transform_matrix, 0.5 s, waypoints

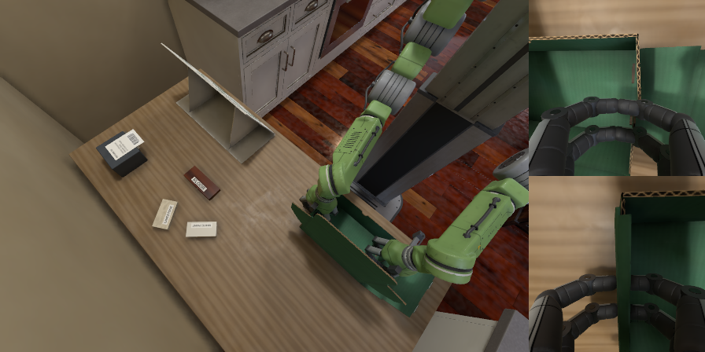R 465 -136 829, 0 2 -100, 2 100 2, 5, tips 19 -6 125, 18 15 126, -18 15 126, -18 -6 128. L 467 94 864, 1 -18 -98, 4 98 -18, 0, tips 18 5 129, 18 -4 129, -18 -6 130, -18 4 130. Base. Camera 767 -116 1625, -31 -27 -91, -69 73 2
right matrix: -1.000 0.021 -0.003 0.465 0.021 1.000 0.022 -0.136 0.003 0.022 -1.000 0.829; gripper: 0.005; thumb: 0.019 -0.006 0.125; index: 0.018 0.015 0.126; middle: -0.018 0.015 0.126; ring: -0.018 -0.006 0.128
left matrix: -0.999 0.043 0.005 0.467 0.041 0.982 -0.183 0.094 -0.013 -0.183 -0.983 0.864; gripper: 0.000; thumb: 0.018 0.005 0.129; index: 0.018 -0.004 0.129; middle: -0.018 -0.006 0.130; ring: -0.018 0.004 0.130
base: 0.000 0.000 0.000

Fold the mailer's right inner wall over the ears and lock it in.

right matrix: -1.000 0.010 -0.002 0.466 0.010 0.996 -0.090 -0.137 0.002 -0.090 -0.996 0.816; gripper: 0.000; thumb: 0.019 0.001 0.120; index: 0.018 0.000 0.117; middle: -0.018 0.000 0.117; ring: -0.018 0.017 0.110
left matrix: -0.999 0.042 -0.010 0.464 0.043 0.979 -0.198 0.094 0.002 -0.198 -0.980 0.852; thumb: 0.018 -0.010 0.117; index: 0.018 0.020 0.110; middle: -0.018 0.021 0.109; ring: -0.018 -0.022 0.109
